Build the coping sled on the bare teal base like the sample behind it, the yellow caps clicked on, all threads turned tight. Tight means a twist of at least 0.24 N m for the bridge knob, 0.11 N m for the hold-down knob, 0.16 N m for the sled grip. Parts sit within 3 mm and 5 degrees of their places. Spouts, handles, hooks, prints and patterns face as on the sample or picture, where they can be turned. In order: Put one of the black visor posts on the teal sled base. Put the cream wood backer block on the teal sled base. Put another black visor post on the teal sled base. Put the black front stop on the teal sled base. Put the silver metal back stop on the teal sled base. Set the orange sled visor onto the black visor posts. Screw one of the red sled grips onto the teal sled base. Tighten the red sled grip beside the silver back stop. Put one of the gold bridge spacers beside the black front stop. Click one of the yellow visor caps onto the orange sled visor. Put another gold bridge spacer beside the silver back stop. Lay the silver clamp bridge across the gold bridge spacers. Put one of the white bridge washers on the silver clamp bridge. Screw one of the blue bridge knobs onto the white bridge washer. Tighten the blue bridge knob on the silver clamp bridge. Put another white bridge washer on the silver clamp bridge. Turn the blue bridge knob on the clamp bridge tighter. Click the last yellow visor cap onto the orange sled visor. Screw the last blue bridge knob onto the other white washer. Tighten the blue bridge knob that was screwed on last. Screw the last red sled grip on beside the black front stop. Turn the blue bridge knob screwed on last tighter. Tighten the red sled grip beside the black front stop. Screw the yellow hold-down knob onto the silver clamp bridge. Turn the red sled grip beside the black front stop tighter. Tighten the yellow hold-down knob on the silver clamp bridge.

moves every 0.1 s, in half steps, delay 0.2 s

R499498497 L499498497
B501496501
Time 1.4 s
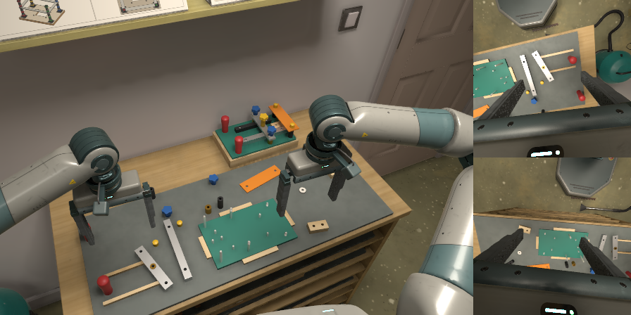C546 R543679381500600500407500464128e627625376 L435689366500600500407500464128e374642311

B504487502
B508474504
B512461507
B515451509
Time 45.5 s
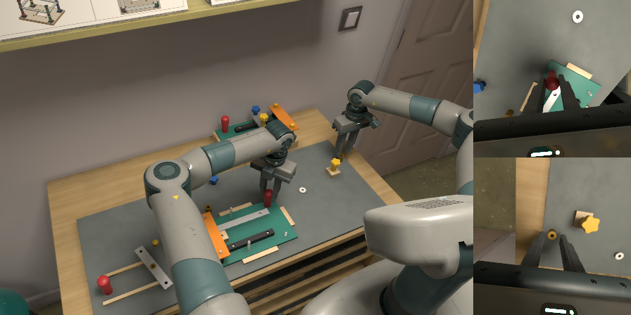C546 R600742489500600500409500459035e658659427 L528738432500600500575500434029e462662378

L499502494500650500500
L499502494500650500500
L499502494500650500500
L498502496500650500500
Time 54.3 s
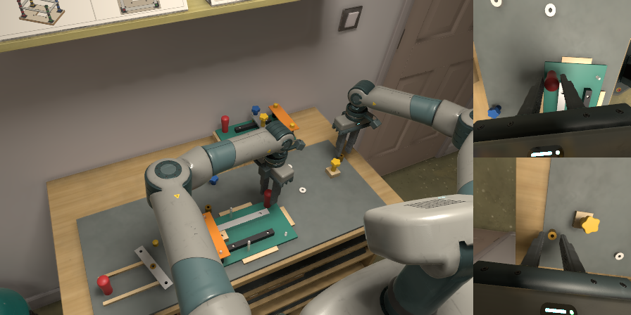C546 R601742488500600500409500459035e658658427 L528739432500600500568500426038e463662378

L499498497500350500500
L499498497500350500500
L499498497500350500500
L499498497500348500500
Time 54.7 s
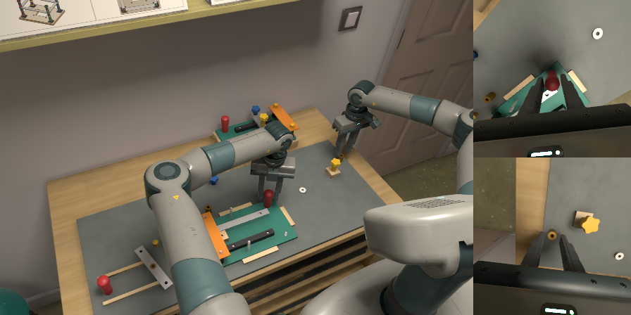C546 R601742488500600500409500459035e658658427 L528738432500600500599500511038e462663378

L499498497500348500500
L499498497500350500500
L499498497500350500500
L499498497500350500500
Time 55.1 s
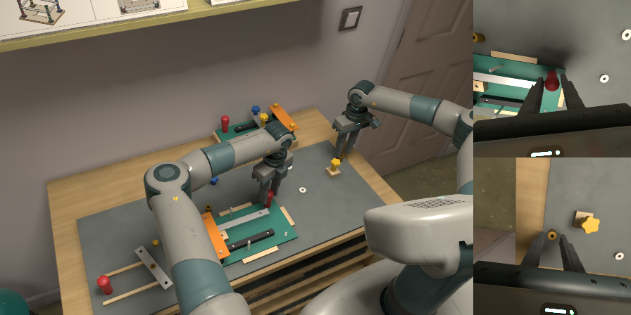C546 R601742488500600500409500459035e658658427 L528739432500600500557500582038e462665378

L499498497500350500500
L499498497500382500500
L499498497500430500486
L499498497500502500500
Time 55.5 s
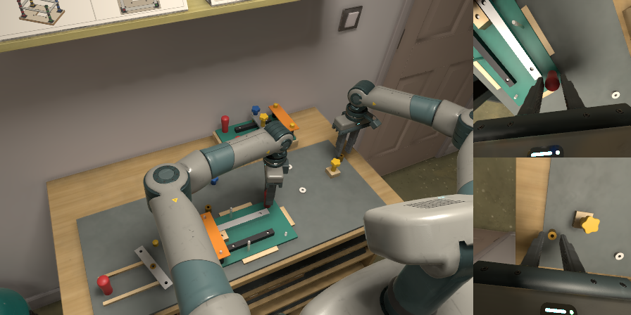C546 R601742488500600500409500459035e658658427 L528738432500600500481500598038e462666378

L499498497500568500500
L499498497500616500500
L499498497500640500494
L499498497500648500500
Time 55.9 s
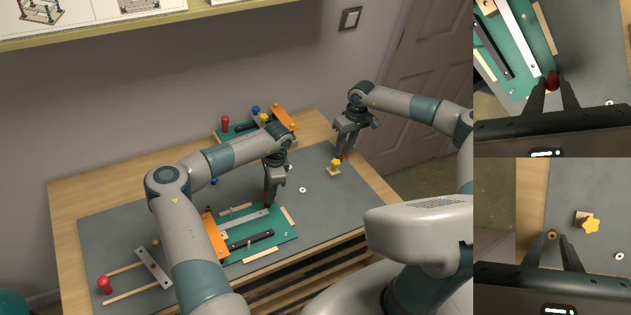C546 R601742488500600500409500459035e658658427 L528739432500600500500500600029e462666378

L499498497502650501500
L499498497502650501500
L499498497500650500500
L499498497500650500500
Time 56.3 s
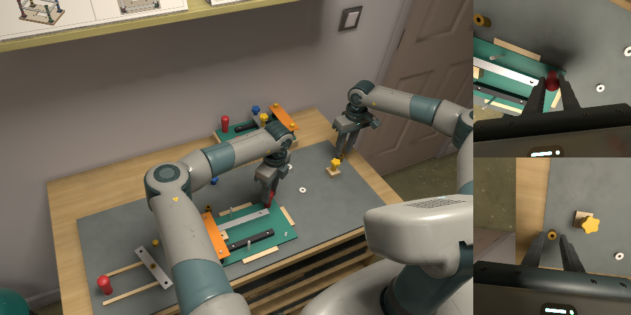C546 R601742488500600500409500459035e658658427 L528739432500600500574500568029e462664378

L499498497500650500500
L499498497500650500500
L499498497500650500500
L499498497500652500500
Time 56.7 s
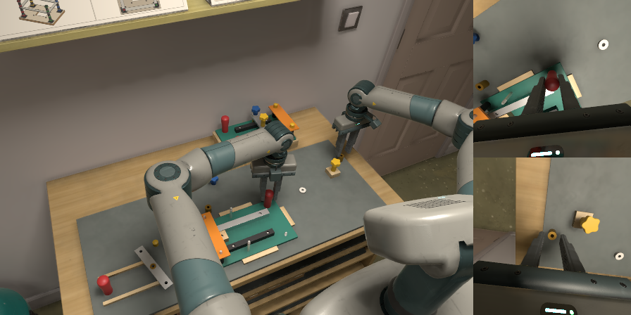C546 R601742488500600500409500459035e658658427 L528739432500600500600500501029e463664378

L499498497500652500500
L499498497500652500500
L499498497500650500500
L499500497500650500500
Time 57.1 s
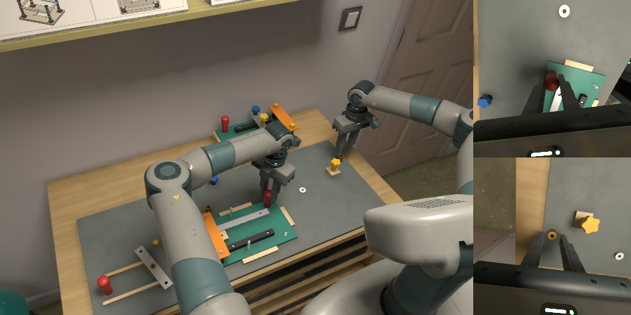C546 R601742488500600500409500459035e658658427 L528739432500600500559500419029e463663378

L499500497500650500500
L499500497500650500500
L499500497500650500500
L499500497500650500500
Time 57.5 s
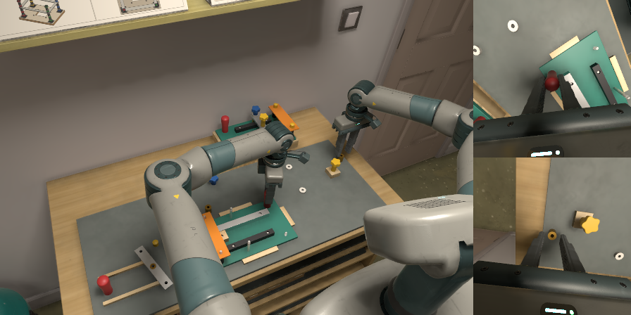C546 R601742488500600500409500459035e658658427 L528739432500600500479500402029e463662378

L499500497500650500500
L500500496500652500500
L500500496500652500500
L500500496500652500500
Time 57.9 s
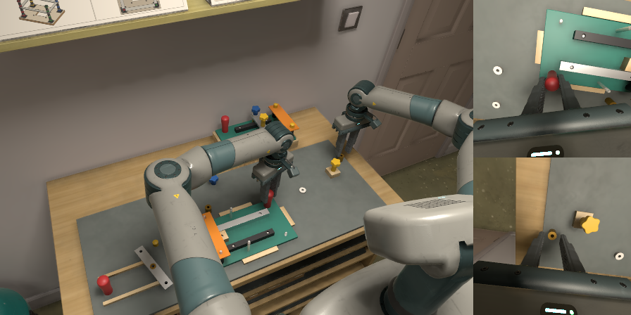C546 R601742488500600500409500459035e658658427 L528739432500600500413500450029e462662378

L499500497500650500500
L499500497500650500500
L499500497500628500500
L499500497500586500500
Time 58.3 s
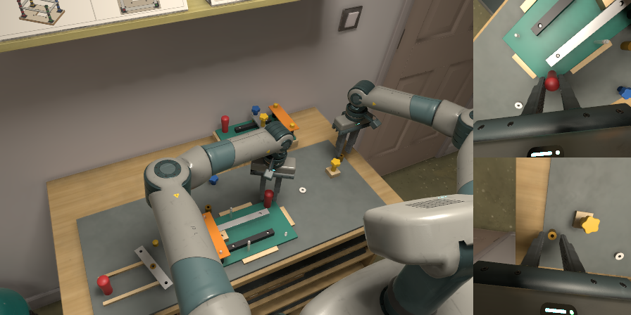C546 R601742488500600500409500459035e658658427 L528739432500600500405500532029e462661378

hold
hold
hold
hold
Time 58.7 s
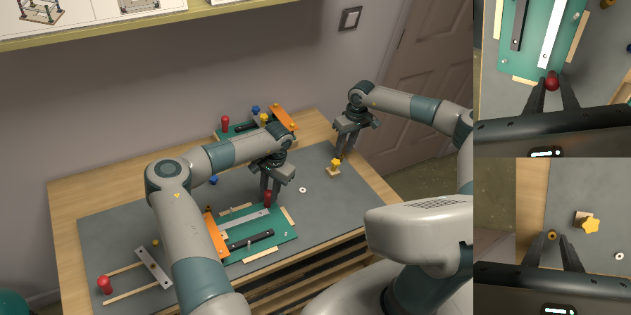C546 R601742488500600500409500459035e658658427 L528739432500600500423500564029e462661378

L499498497500452500510
L499498497500406500509
L499498497500368500500
L499498497500356500500
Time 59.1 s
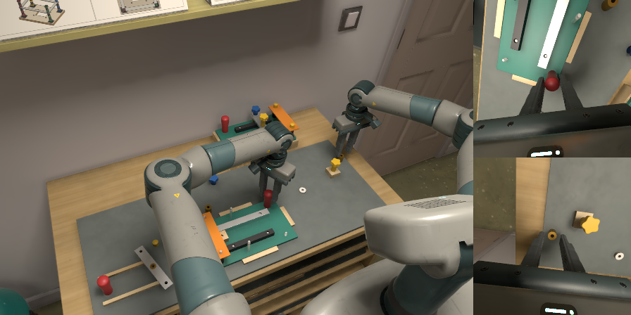C546 R601742488500600500409500459035e658658427 L528739432500600500412500548038e463661378

L499498497500352500500
L499498497500350500500
L499498497500350500500e503500499
L498498496500350500500
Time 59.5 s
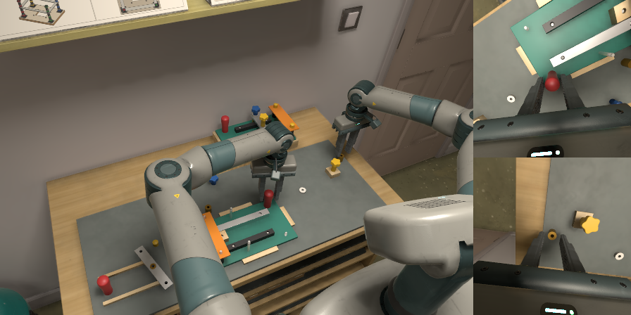C546 R601742488500600500409500459035e658658427 L528739432500600500405500469038e463662378

L498498496500350500500
L498500496500348500500
L499498497500348500500
L499498497500350500500
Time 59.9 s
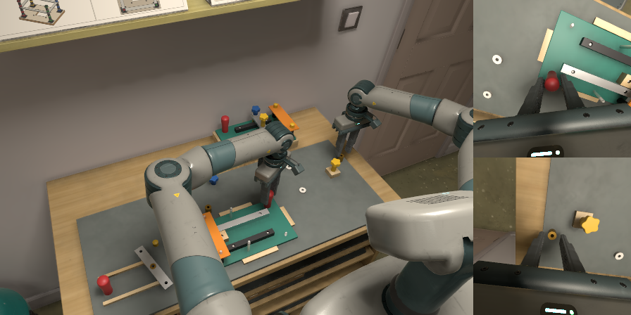C546 R601742488500600500409500459035e658657427 L528739432500600500459500409038e463662378

L499498497500350500500
L499498497502350501500
L499498497502350501500e500504500
L499498497502350501500
